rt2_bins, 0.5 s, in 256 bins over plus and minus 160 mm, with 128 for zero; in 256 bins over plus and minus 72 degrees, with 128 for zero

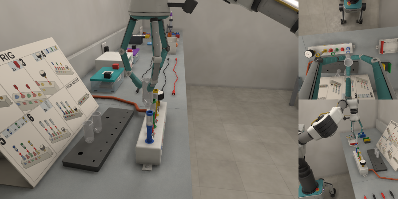R 582 -74 213, 1 0 -100, 52 85 1, 20, tips 0 -16 198, 14 8 199, -15 9 199. Camera 486 400 393, 17 -89 -41, -98 -19 1

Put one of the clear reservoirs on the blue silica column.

0 127 129 127 128 128 128 247 128 128 128 128 128 128 128 128 128
